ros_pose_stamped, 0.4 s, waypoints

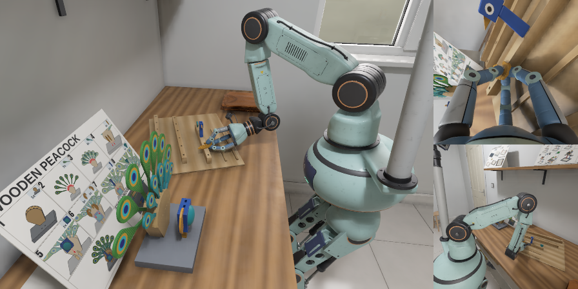R 429 -95 36, 88 32 -34, -32 -11 -94, 1, tips 0 -13 146, 6 3 146, -5 3 146. Base. Camera 312 805 595, 9 -85 -52, -99 -11 2
pose: {position: {x: 0.4291, y: -0.0945, z: 0.0363}, orientation: {x: -0.669, y: 0.473, z: -0.329, w: 0.470}}
gripper: {position: 0.0010}
thumb: {thumb_x: 0.0000, thumb_y: -0.0133, thumb_z: 0.1461}
index: {index_x: 0.0058, index_y: 0.0031, index_z: 0.1457}
middle: {middle_x: -0.0050, middle_y: 0.0027, middle_z: 0.1462}
base: {forward: 0.0000, left: 0.0000, turn_left: 0.000}

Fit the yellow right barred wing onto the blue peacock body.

pose: {position: {x: 0.4292, y: -0.0945, z: 0.0405}, orientation: {x: -0.670, y: 0.473, z: -0.329, w: 0.469}}
gripper: {position: 0.0069}
thumb: {thumb_x: 0.0000, thumb_y: 0.0019, thumb_z: 0.1382}
index: {index_x: -0.0118, index_y: -0.0069, index_z: 0.1324}
middle: {middle_x: 0.0145, middle_y: -0.0082, middle_z: 0.1317}
